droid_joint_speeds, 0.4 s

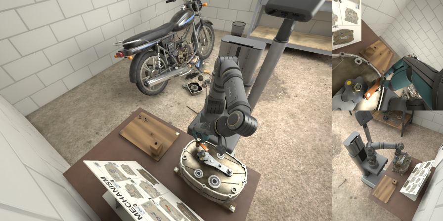R joints -26 0 5 95 -34 107 120, 363 60 144, -1 -5 -100, -6 -100 5, 3, tips 12 29 104, 13 51 105, 6 37 53. Torso joints 351. Base. Camera 700 189 695, -52 -44 -73, -60 79 -6

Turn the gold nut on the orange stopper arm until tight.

[0.00, 0.00, 0.00, 0.01, 0.00, 0.00, 0.02, 0.89, 0.001, -0.016, 0.001, 0.000, 0.013, 0.000, 0.000, 0.000, 0.000, 0.000, 0.000, 0.000, 0.000]
